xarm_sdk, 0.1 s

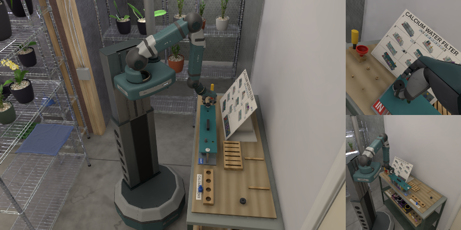R 195 411 142, -11 9 -99, 52 85 2, 24, tips 12 18 125, 15 71 125, 7 43 74. Base. Camera 1232 -623 1236, -63 45 -63, 60 80 -3
arm.set_servo_cartesian([194.8, 410.9, 141.6, 178.8, -8.1, 148.8])
arm.set_gripper_position(208)
arm.move_thumb(11.6, 18.5, 124.5)
arm.move_index(15.0, 70.9, 125.4)
arm.move_middle(6.7, 43.1, 73.7)
base.move(0.0, 0.0, 0.0)

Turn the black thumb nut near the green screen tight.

arm.set_servo_cartesian([177.6, 411.3, 141.4, 178.8, -8.1, 150.8])
arm.set_gripper_position(172)
arm.move_thumb(15.6, 23.5, 124.5)
arm.move_index(15.7, 71.6, 125.3)
arm.move_middle(6.6, 43.2, 73.8)
